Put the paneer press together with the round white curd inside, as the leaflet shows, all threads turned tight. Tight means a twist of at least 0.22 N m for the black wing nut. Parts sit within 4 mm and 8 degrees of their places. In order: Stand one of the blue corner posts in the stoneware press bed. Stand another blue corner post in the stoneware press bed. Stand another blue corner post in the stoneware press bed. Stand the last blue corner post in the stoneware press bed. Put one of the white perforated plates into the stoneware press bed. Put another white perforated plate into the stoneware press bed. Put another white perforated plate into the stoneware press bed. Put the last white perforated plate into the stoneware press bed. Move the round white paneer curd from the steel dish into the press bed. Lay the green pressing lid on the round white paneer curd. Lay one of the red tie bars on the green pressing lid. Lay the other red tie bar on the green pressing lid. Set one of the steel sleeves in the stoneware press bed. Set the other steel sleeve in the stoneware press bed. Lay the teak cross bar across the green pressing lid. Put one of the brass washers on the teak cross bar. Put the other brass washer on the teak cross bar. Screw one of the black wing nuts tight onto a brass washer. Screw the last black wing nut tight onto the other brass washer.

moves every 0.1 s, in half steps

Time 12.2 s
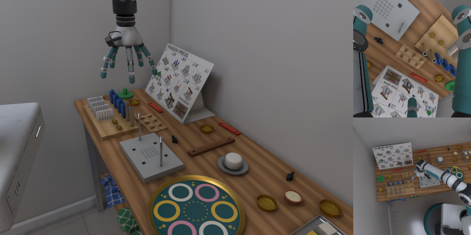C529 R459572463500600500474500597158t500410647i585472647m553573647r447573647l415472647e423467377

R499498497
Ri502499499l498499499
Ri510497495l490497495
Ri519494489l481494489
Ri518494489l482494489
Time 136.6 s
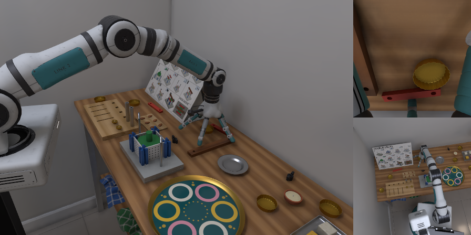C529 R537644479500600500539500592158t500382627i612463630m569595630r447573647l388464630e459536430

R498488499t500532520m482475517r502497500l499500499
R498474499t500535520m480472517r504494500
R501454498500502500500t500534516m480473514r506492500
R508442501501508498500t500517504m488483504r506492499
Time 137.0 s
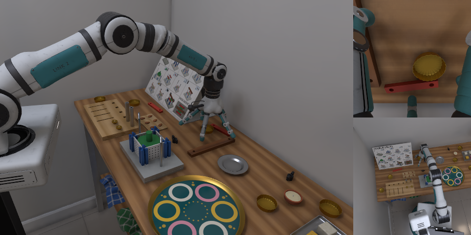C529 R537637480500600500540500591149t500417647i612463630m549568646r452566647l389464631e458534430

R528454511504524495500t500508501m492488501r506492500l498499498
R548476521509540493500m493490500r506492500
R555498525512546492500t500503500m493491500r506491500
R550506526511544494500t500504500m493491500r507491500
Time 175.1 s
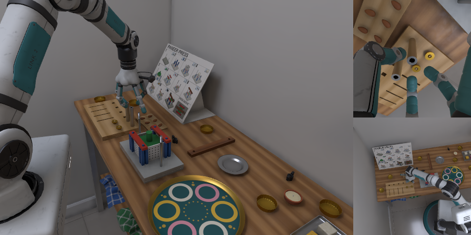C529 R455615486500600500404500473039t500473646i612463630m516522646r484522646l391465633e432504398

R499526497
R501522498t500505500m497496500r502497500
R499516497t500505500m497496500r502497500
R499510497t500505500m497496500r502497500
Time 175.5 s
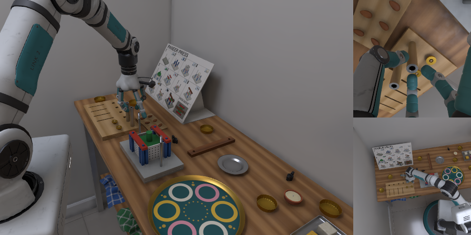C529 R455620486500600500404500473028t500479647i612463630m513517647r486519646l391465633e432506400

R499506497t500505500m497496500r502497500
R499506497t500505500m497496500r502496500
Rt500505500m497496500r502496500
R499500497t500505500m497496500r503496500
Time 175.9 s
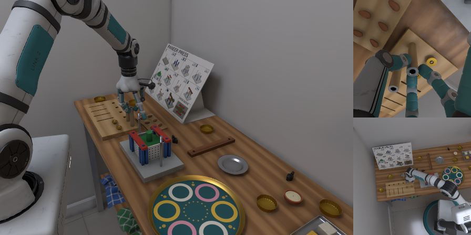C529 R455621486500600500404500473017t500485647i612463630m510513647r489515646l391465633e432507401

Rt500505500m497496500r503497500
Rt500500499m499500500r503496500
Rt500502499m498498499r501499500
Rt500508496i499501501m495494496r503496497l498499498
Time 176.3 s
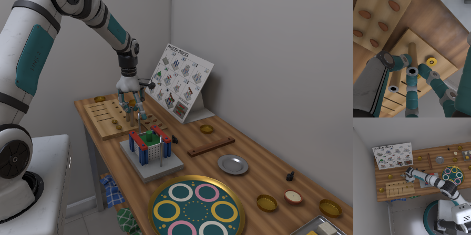C529 R455621486500600500404500473015t500486647i612463630m509512647r490513647l391465633e432507401

Rt500514492i496502504m493490493r506493494l501500501
Rt500512493i494502505m493491494l504501504
R499488497i494502505l506502504
R499472497i494502505l506502505
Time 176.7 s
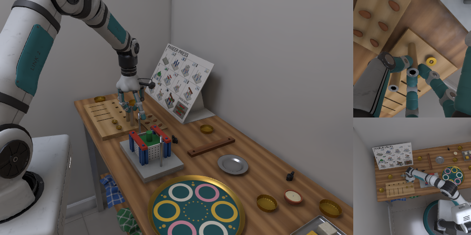C529 R455620486500600500404500473013t500488646i606466635m509512647r491513646l396466637e432506401

R499444497500502500500i494502505l506502504
R499412497500504500500i494502505l506502504
R500386496500506500500t500511494i495502504m493490494r506492495l503501502
R503372493500508500500t500513493i497501502m492489493r507491494
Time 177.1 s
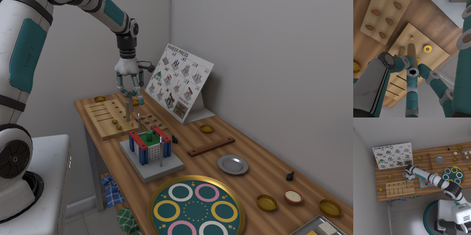C529 R455604486500600500403500476013t500488646i601467639m509512647r491513646l405469643e431501395

R513378471500510500500t500514491m491488491r508490493
R529398436500510500500
R542428407500510500500
R551460389499510502500t500514492
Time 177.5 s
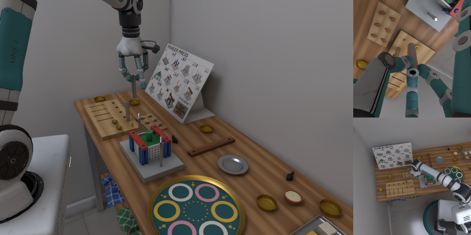C529 R463581471500600501401500484012t500488646i597469642m509512647r491513646l403469642e430492380

R557484380497510501500
R558496379498510499500
R558500379498510499500
R556498376498510499500
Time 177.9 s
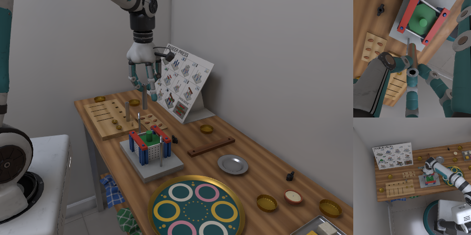C529 R476581445500600500400500492012t500488646i597469642m509512647r491513646l403469642e428485363

R558500379500510500500
R557506380500510500500
R547516400498508499500
R529526436
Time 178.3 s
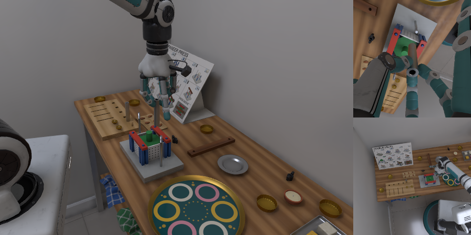C529 R487583423499600501400499499012t500488646i597469642m509512647r491513646l403469642e426482352

R513524471498502499500
R504512489
hold
hold
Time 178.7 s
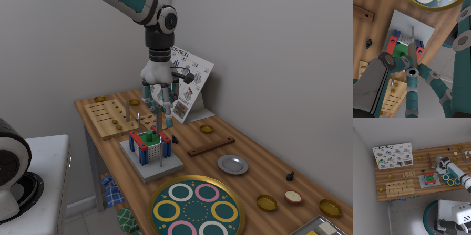C529 R488586421499600500400499499012t500488646i597469642m509512647r491513646l403469642e426482351

hold
R502502494498500499500
R506506490
R507504488
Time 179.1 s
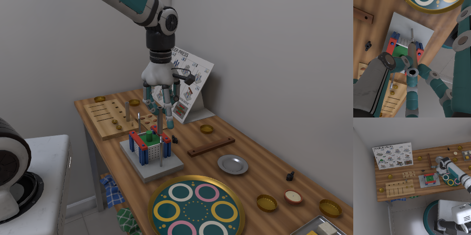C529 R489587419500600499400500499012t500488646i597469642m509512647r491513646l403469642e426482352

R504502491
R502504494
R501506498
R499506497
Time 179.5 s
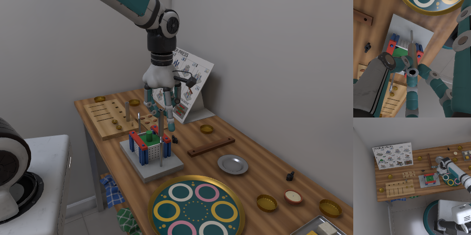C529 R490588419500600499400500499012t500488646i597469642m509512647r491513646l403469642e427482352

R499506497
R499506497
R499508497
R499506497
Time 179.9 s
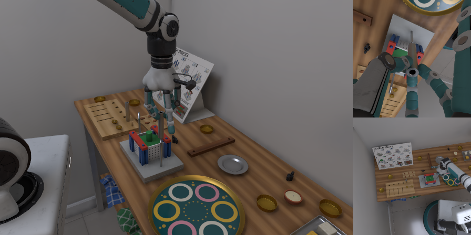C529 R490590419500600499400500499012t500488646i597469642m509512647r491513646l403469642e427482352

hold
hold
hold
R499520497
R499544497
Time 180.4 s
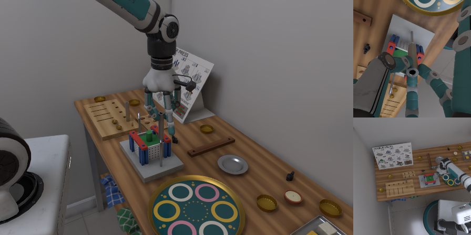C529 R490591419500600499400500499012t500488646i597469642m509512647r491513646l403469642e428483353

R499568497
R499580497
R499588497
R499584497
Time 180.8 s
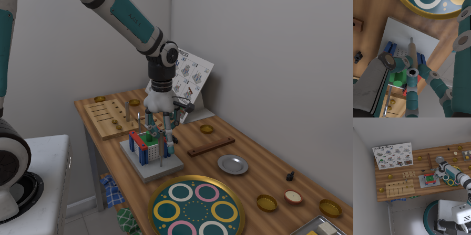C529 R490609419500600499400499499012t500488646i597469642m509512647r491513646l403469642e435485360

R499566497
R499544497
R499520497
hold
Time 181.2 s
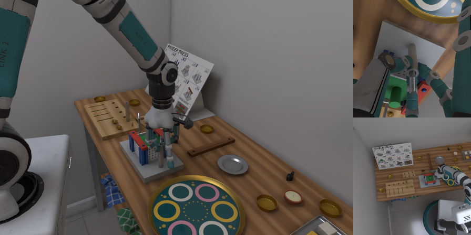C529 R490620419500600499400500499012t500488646i597469642m509512646r491512646l403469642e439488365

hold
Rt500510494m493491494r506492495l498499499
Rt500503498i501500500m498497498r502497498l499500500
Rt500499500m500501500r500501500
Rl501500501
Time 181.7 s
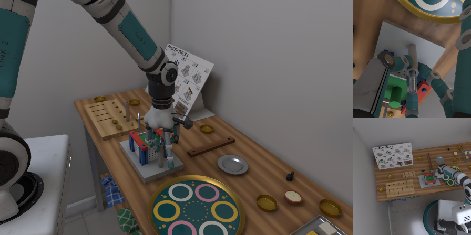C529 R490620419500600499400500499015t500487647i597469642m510513647r490513646l403469642e439488365

R497498497t500499500m500501500r499501500
Ri499500501m500501500
R499494497t500497500i500500501m502502500r498502500l498500499
R499490497t500491499i505498496m504505499r496506500l494498496
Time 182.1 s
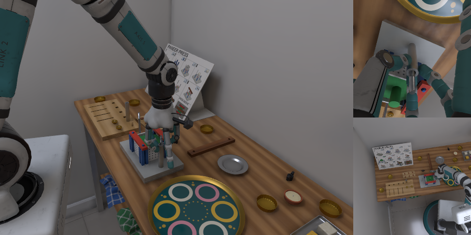C529 R490620419500600499400500499019t500484647i598469642m510514647r489515646l402468641e439488365

R499478497t500488500i508497494m506508500r494508501l492497494
R497460501t500489500i512496491m506508500r494509501
R491430512500502500500r496506500l491497493
R482412530500504500500i507498495m502503500r499502500
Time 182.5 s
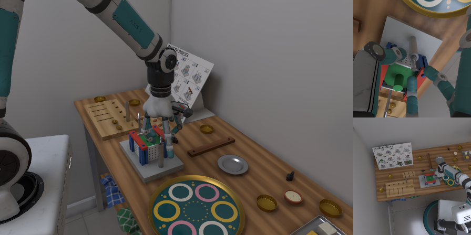C529 R489609421500600499400500500040t500472646i607466635m516522646r483523646l395466636e435485361

R466436566500506500500i504499497l494498495
R450474596500510500500i504498496l496499497
R442494613500510500500i505498496l496499497
R441498614502510501500l496499496
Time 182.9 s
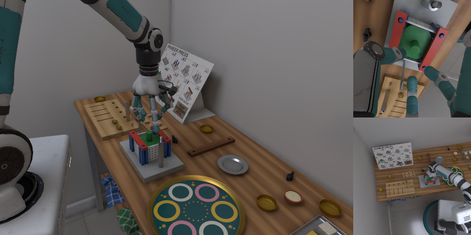C529 R478603442500600499400500507041t500472646i611464631m517523646r483523647l390464632e433486366

R442498613502510501500
R442498611502510501500
R442500613502510501500
R442500613502510501500
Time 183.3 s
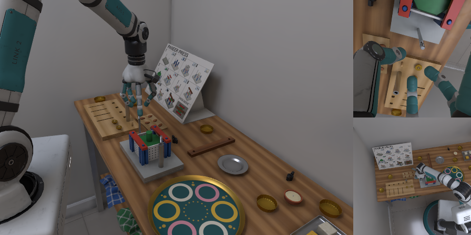C529 R465603467500600499401500515041t500472646i612463629m517523646r483523647l388464629e432492381

R442500613502510501500
R442504611502510501500
R444520605502510501500
R449536594502510501500
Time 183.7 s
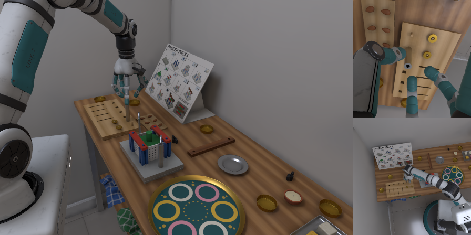C529 R452606491500600499403500522041t500472646i613463629m517523646r483523647l388464629e430503397

R466544560503508499500
R485542527504504500500
R498522506504502501500
hold
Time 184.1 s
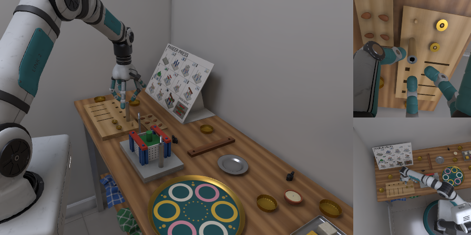C529 R449613497500600500403500525041t500472646i613463629m517523646r483523647l388464629e430510405

R499498497
hold
hold
hold
R499510497t500503500m498498500r502497500
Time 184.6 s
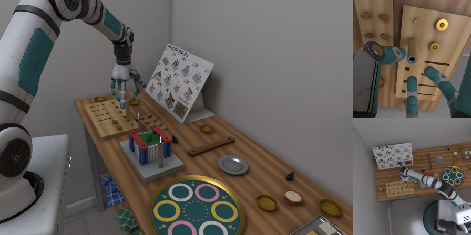C529 R449614497500600500403500525041t500472646i613463629m517523646r483523647l388464629e430510405

R499522497t500505500m497496500r503496500
R499526497r503496500
R499520497t500505500m497496500r503496500
R499516497t500505500m497496500r503496500
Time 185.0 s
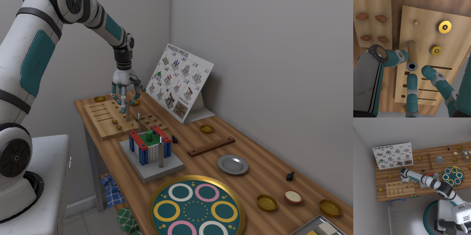C529 R449619497500600500403500525029t500478647i613463629m513519647r487518647l388464629e430512406

R499512497t500505500m497496500r503496500
R499508497t500505500m497496500r503496500
R499506497t500505500m497496500r503496500
Rt500505500m497496500r503495500
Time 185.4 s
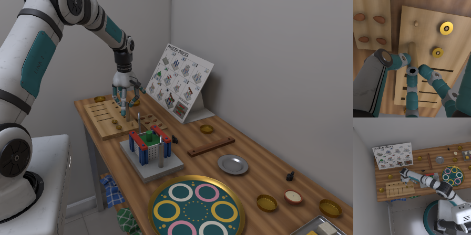C529 R449621497500600500403500525018t500484647i613463629m510514647r490514647l388464629e430513407

Rt500505500m497496500r503495500
R499498497t500500499m500499500r504495500
Rt500504498i500500501m498497498r503497498
Rt500510494i496501504m495493495r505493494l504501504
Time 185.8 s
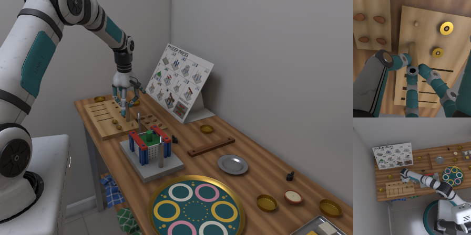C529 R449621497500600500403500525014t500484647i613463629m509512647r492512648l388464629e430513407

Rt500515491i494502505m493491493r506491492l506502505
R499496497t500512494i493502506m494493495r505493495l506502505
R499482497t500510494i492503506m495492495l506502505
R499464497i495502504l506502505
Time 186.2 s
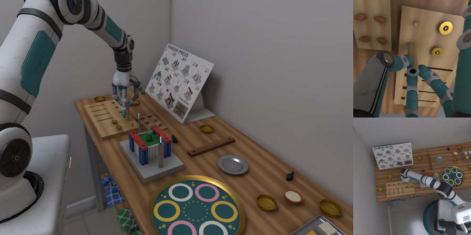C529 R449619497500600500403500525013t500486646i601467639m508513646r492511646l394466635e430513407

R499440497500506500500m496491495l506502504
R500420494500512500500t500511494r505493495l506502504
R506402483500520500500t500512493i501500499m495490494r506491494l506502504
R515394467500526500500t500514492m494489493l507502504
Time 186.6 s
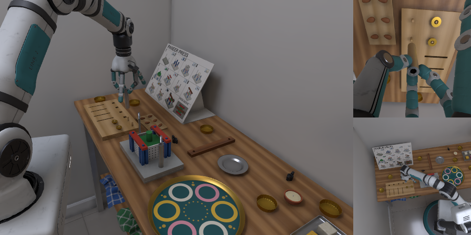C529 R450602495500600500407500536012t500486646i599468641m508512646r492511646l402468640e429507401

R527404442500530500500m494488493r507490494l507502504
R535424419500530500500i502499499r507490493
R543446405500530500500l505502502
R548464398500530500500
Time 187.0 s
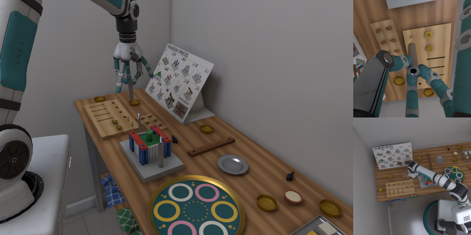C529 R459587478500600501417499556012t500486646i599468641m509512646r492511646l409470644e430495386

R549474397498528499500
R544480403497526501500
R531494431498520499500
R518508458498512499500
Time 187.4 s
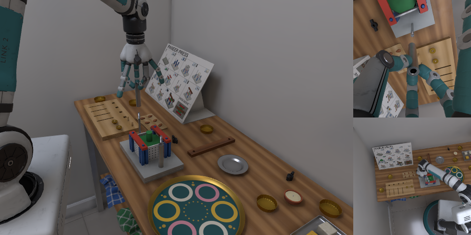C529 R467585460500600501428500570012t500486646i599468640m509512646r492511646l410471644e429488372

R507508481
hold
Rm495488493r506491494l501500501
hold
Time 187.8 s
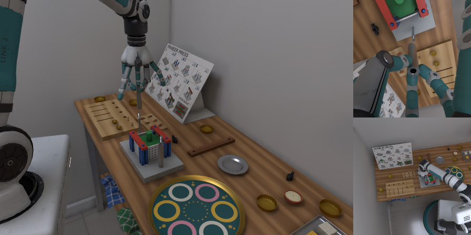C529 R468586459500600500429500570012t500486646i599468640m509512646r492511646l410471645e430488371

R497498497
R498502493497500501500
R498504489497500503500
R498504489497500503500
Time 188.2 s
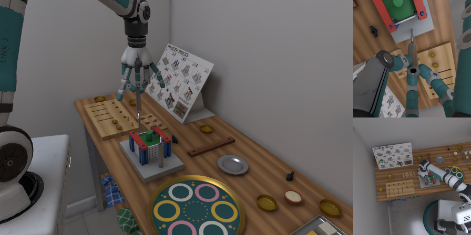C529 R468587458498600498429500570012t500486646i599468640m509512646r492511646l411471645e430488372

R499502491497500503500
R500504494
R499506497
R499506497
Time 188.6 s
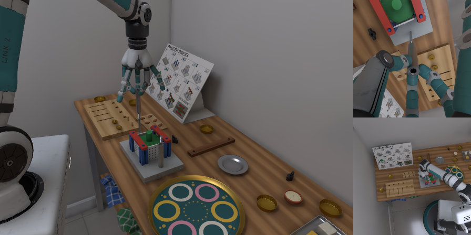C529 R468588457497600497429500570012t500486646i599468640m509512646r492511646l411471645e430488372

R499506497
R499508497
R499508497
R499504497
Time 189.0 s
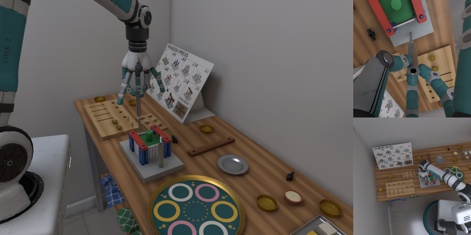C529 R468590457497600497429500570012t500486646i599468640m509512646r492511646l411471645e431488373

hold
Rt501515491m495487493r505491494
hold
R499502497
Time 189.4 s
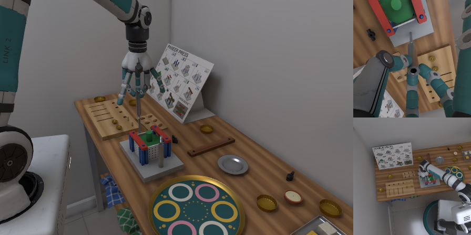C529 R468591457497600497429500570012t500486646i599468640m510512646r492511646l411471645e431488373

R499520497
R499542497
R499566497
R499582497
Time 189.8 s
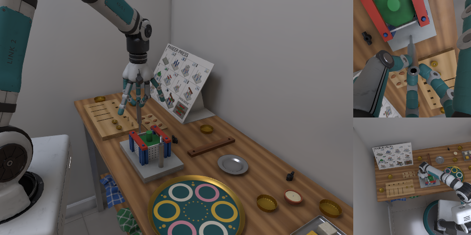C529 R468602457497600497429500570012t500486646i599468640m510512646r492511646l411471645e432490376

R499588497
R499584497
R499566497
R499544497
